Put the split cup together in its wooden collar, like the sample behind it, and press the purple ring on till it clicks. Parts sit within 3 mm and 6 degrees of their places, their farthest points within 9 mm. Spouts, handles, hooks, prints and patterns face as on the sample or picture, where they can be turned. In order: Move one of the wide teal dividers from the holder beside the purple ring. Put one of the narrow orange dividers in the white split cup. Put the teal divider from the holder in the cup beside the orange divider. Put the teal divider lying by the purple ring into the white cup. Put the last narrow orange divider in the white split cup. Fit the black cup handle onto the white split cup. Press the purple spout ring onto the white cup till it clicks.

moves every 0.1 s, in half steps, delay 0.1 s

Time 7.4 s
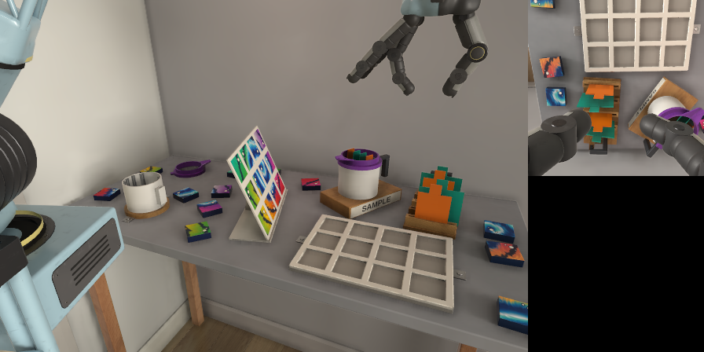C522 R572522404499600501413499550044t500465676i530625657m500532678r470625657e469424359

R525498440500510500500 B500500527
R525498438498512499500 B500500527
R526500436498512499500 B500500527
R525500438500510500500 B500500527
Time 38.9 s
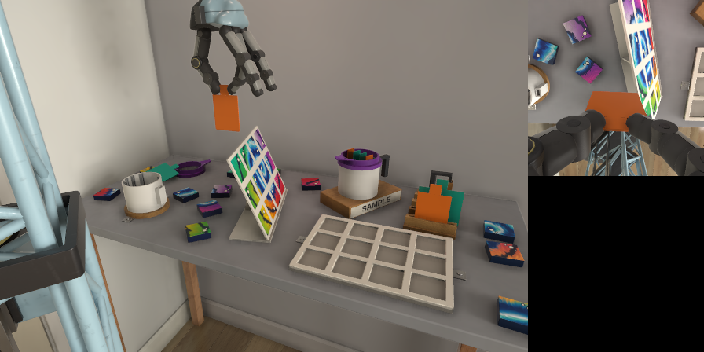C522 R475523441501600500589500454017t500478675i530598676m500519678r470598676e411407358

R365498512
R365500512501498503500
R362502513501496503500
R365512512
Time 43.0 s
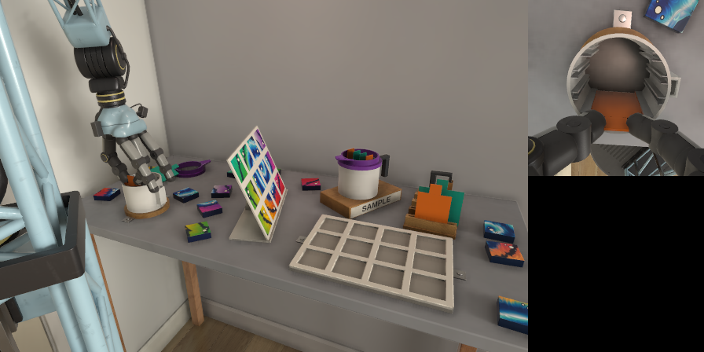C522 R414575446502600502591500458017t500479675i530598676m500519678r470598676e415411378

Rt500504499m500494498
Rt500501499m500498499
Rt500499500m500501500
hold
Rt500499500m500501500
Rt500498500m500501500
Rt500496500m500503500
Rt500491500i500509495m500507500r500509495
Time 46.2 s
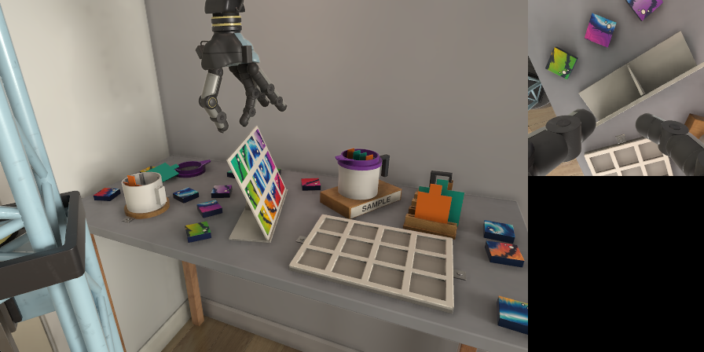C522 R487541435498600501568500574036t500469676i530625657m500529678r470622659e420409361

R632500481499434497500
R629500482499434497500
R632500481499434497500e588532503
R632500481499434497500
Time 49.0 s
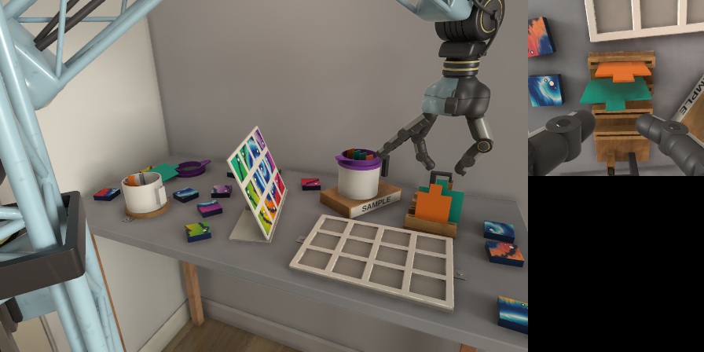C522 R593565419500600500422500562036t500469676i530625657m500529678r470622659e494456372

R498494499500584500500
R498494499500586500500
R500498500500586500500
R500500500500586500500
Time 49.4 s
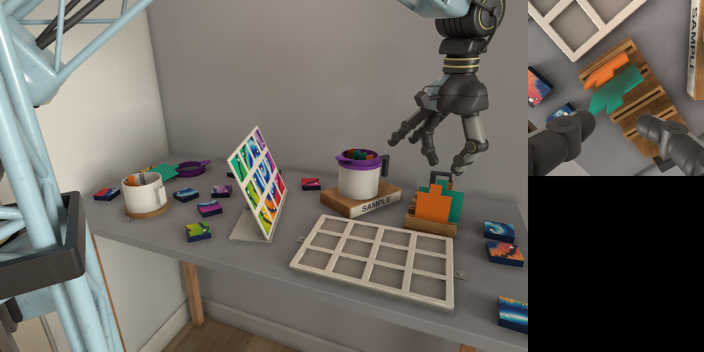C522 R593564419500600500470500595036t500469676i530625657m500529678r470622659e492455378

R500500500500584500500
R498498499500584500500
R500500500500584500500
R500500500501586498500
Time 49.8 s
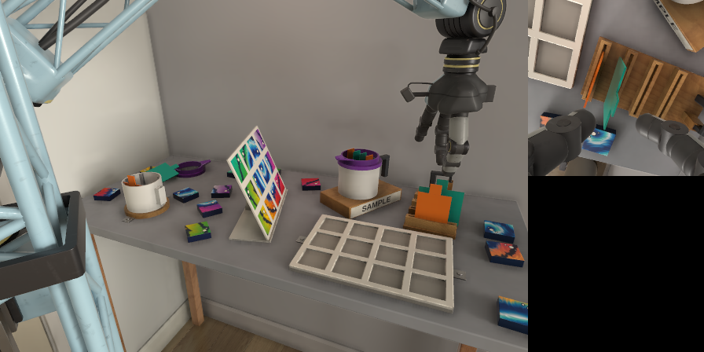C522 R593564419500600500529500596036t500469676i530625657m500529678r470622659e490456383

R500500500501586498500
R500498500500586500500
R500500500500586500500
R500502500500584500500
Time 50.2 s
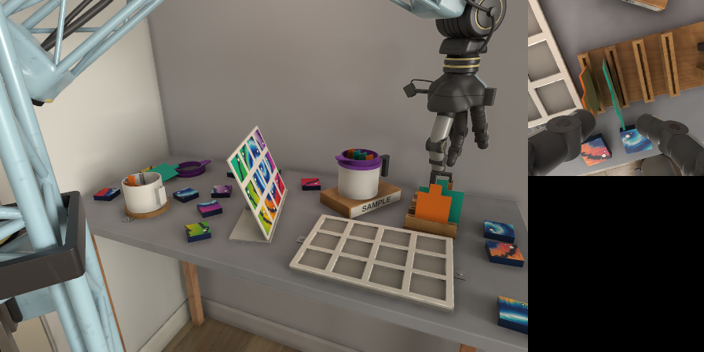C522 R593564419500600500579500562036t500469676i530625657m500529678r470622659e488456388

R498502499500584500500
R500502500500586500500
R500504500500586500500
R499506502500580500500
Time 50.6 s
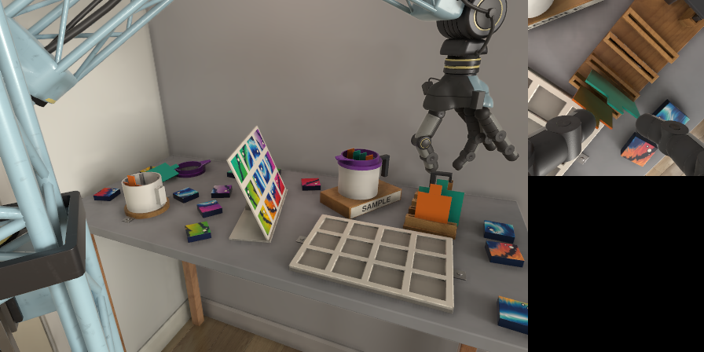C522 R593565419500600500600500506036t500469676i530625657m500529678r470622659e487458394

R500506500500572500500
R500508500501556498500
R500506500501538498500
R498506499500520500500
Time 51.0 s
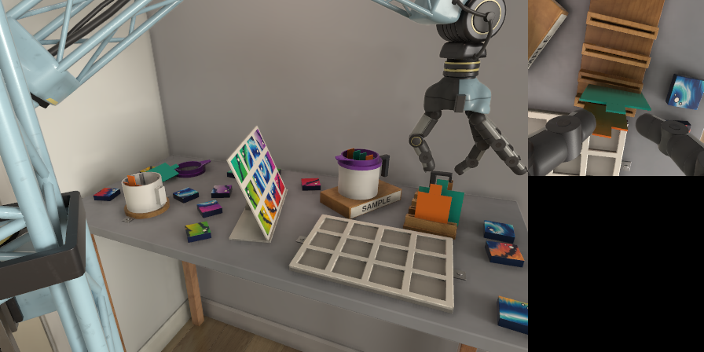C522 R594566419500600500592500460036t500469676i530625657m500529678r470622659e485460398

R499506502500510500500
hold
hold
hold
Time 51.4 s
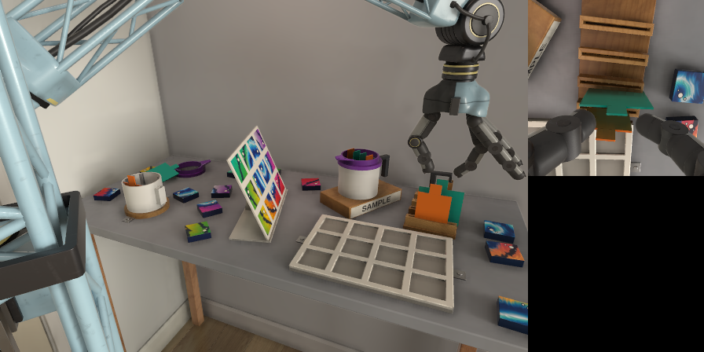C522 R593567419500600500589500454036t500469676i530625657m500529678r470622659e485460400

R501512498493500503500t500504500m500496500r500502498
R501526498487498506500t500505500m500494500
R500536500t500505500
R500532500496500502500t500505500m500494500r500503497
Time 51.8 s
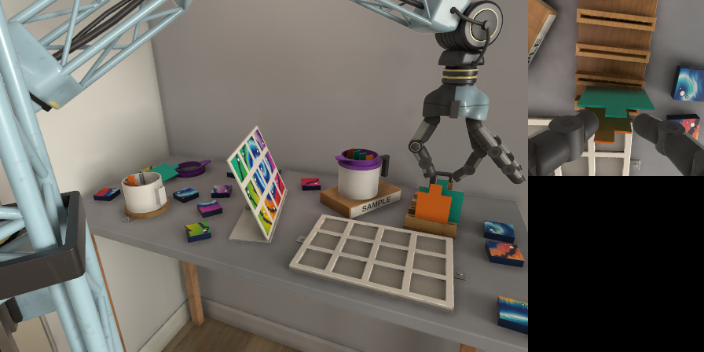C522 R593569418498600496589500454031t500472676i530625657m500526678r470622660e487463401

R498522496t500505500m500494500
R498516499t500505500m500494500
R499508502t500505500m500494500
Rt500501500m500497499
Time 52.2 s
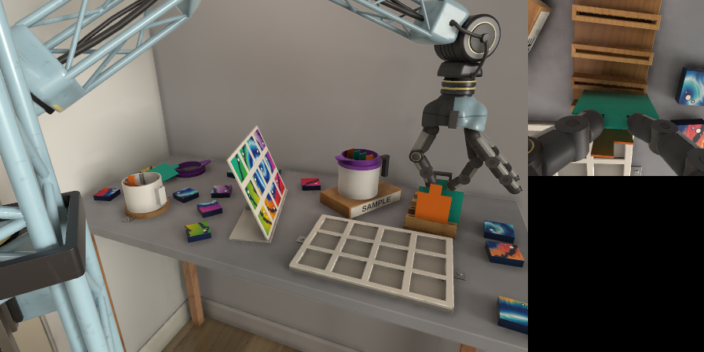C522 R593575418497600494589500454019t500477676i530625657m500520679r470621660e488466403

Rt500504499i500496503m500492497r500501499
Rt500505498i500493506m500490496r500496503
Ri500493506r500493506
Rt500507497i500492506m500489496r500493506
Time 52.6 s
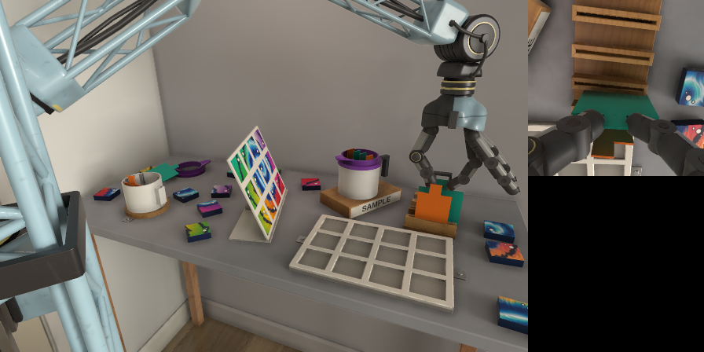C522 R593575418497600495589500454017t500478676i530620661m500519678r470617664e488466403

Ri500492506r500495504
Rt500506498i500492506r500495503
Ri500492505r500497502
Ri500492505r500498501
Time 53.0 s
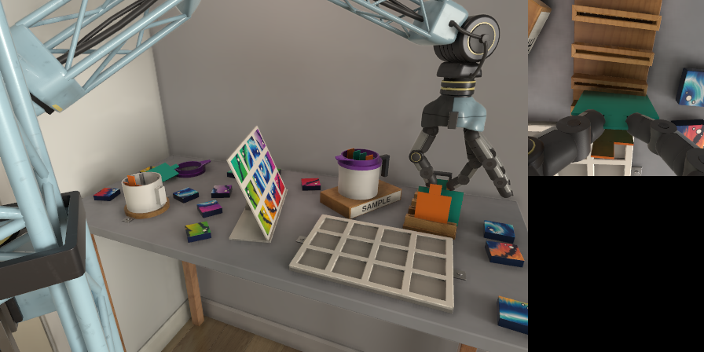C522 R593575418497600495589500454017t500478676i530611668m500519678r470609669e488466403

Ri500492505r500495503
Ri500492505r500496502
Ri500492504r500496502
R500492500i500496502r500496502
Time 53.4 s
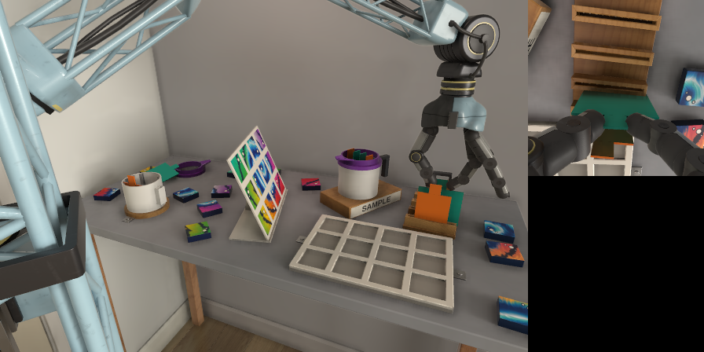C522 R593575418497600495589500454017t500478676i530601674m500519678r470605672e488466403

R500474500i500497501r500495503
R500444500i500497501r500495502
R498410499
R498384499
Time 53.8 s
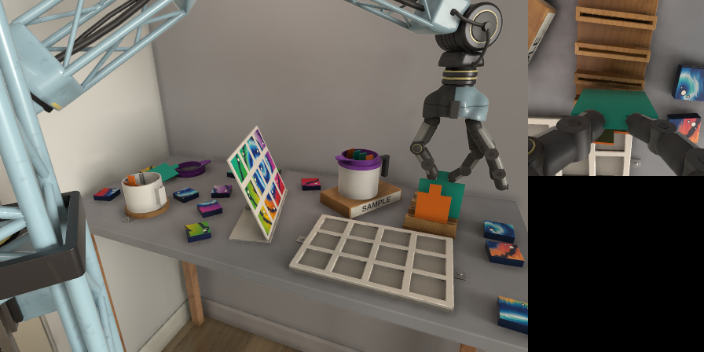C522 R593568418497600495589500454017t500478676i530596676m500519678r470599675e487464402

R498374499i500499500r500496502
R490372501500500500500
R475370503
R447378509
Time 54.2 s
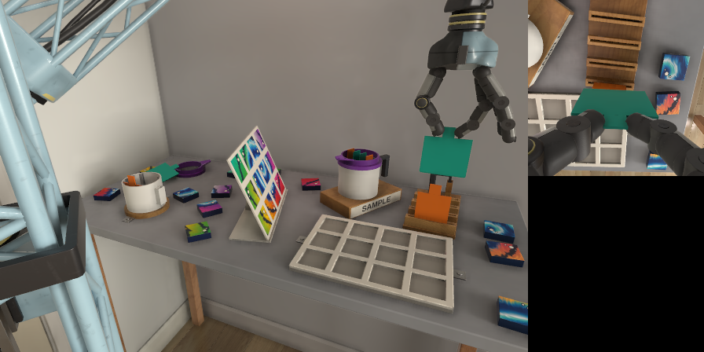C522 R592543419498600495589500454017t500478676i530594676m500519678r470595676e483456399

R418398515502498501500
R393428520
R376458521
R368480523500500500500
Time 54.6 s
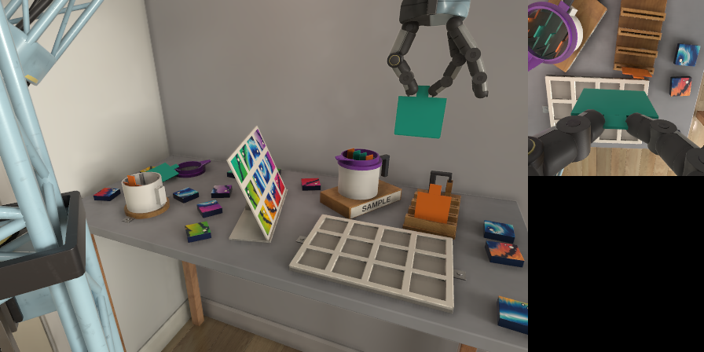C522 R575524422498600496589500455017t500478676i530595676m500519678r470594677e468441397

R364494526
R362498525
R362500525502498501500
R365502524
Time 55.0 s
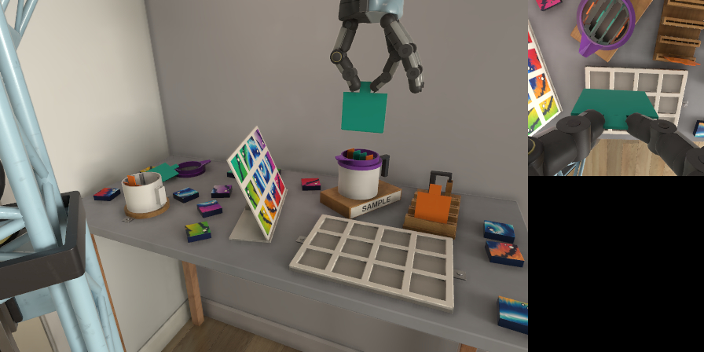C522 R551522426499600496589499455017t500478676i530595676m500519678r470594677e445426393

R363500523
R365500524e427458436
R364500526e441460421
R366498522502498501500e447466419
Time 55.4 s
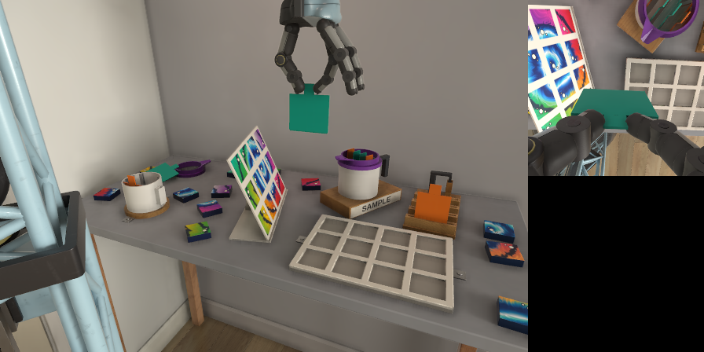C522 R520523432499600497590499456017t500478676i530595676m500519678r470594677e427415383

R364500526e446472428
R364500526e450478436
R369500524e454482441
R372498524e458486446
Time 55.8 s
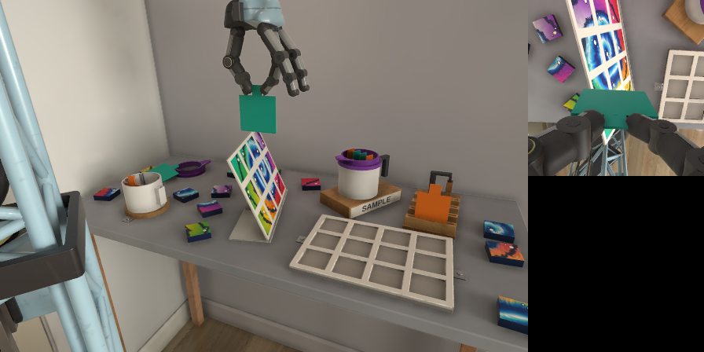C522 R493523437500600498590499457017t500478676i530595676m500519678r470594677e415409368

R375500523502498501500
R375500523
R370500523
R368500526
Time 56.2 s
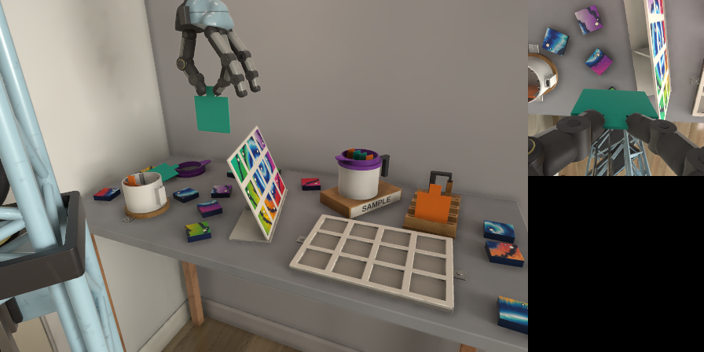C522 R467523441500600498590499457017t500478676i530595676m500519678r470594677e407407357

R371500525501498503500
R375502523
R379512521502498501500e475498484
R383526521
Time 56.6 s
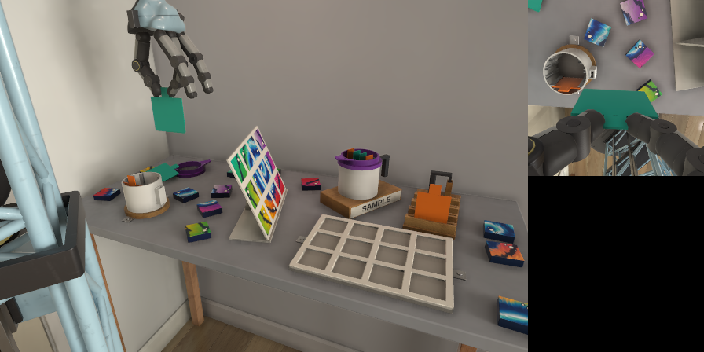C522 R441523446500600498591499458017t500478676i530594676m500519678r470594677e401406350

R385556522
R387584522
R427600516
R461606509503500502500
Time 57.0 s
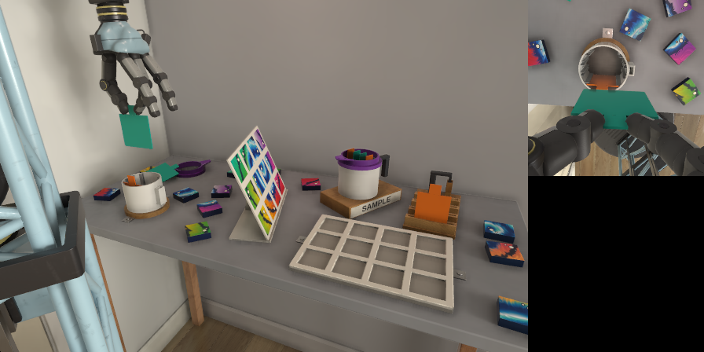C522 R420535450501600499591499458017t500478676i530595676m500519678r470594677e399406352

R482590503
R493562500
R502534501
R502518501
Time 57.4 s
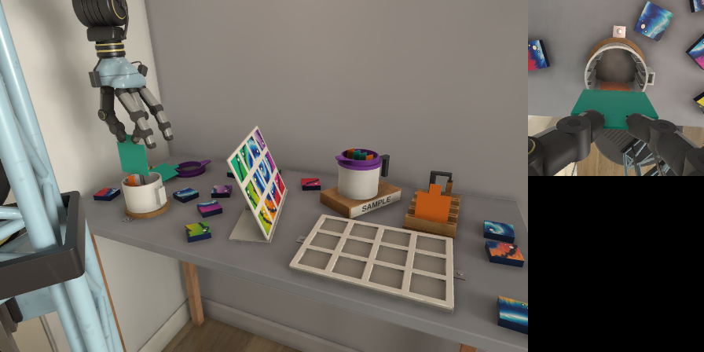C522 R417551451500600500591500458017t500478676i530595676m500519678r470594677e403407362

R501508498
hold
hold
hold
R500502500
